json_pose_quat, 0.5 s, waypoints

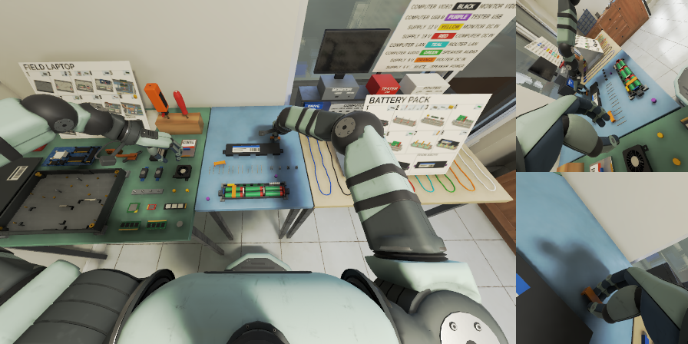R 680 -81 15, 0 0 -100, 100 2 0, 10, tips 13 29 105, 20 52 105, 5 51 106, -8 34 51. L 448 277 165, -1 -1 -100, -33 94 0, 24, tips 13 -21 104, 20 -58 105, 5 -57 105, -8 -34 55. Base. Head 0 58. Camera 124 2 608, 53 0 -85, 0 -100 0
{"right": {"position": [0.680, -0.081, 0.015], "rotation": [0.001, -0.700, -0.714, -0.001], "gripper": 0.010, "thumb": [0.013, 0.029, 0.105], "index": [0.020, 0.052, 0.105], "middle": [0.005, 0.051, 0.106], "ring": [-0.008, 0.034, 0.051]}, "left": {"position": [0.448, 0.277, 0.165], "rotation": [0.003, 0.170, -0.985, 0.003], "gripper": 0.024, "thumb": [0.013, -0.021, 0.104], "index": [0.020, -0.058, 0.105], "middle": [0.005, -0.057, 0.105], "ring": [-0.008, -0.034, 0.055]}, "base": [0.000, 0.000, 0.000], "head": [-0.001, 1.014]}

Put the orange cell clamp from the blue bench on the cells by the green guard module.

{"right": {"position": [0.631, -0.065, 0.056], "rotation": [0.000, -0.594, -0.805, 0.000], "gripper": 0.000, "thumb": [0.014, 0.036, 0.102], "index": [0.019, 0.048, 0.104], "middle": [0.005, 0.046, 0.104], "ring": [-0.008, 0.034, 0.048]}, "left": {"rotation": [0.000, 0.164, -0.986, 0.003], "thumb": [0.013, -0.021, 0.105], "index": [0.020, -0.058, 0.106]}, "base": [0.000, 0.000, -0.001]}
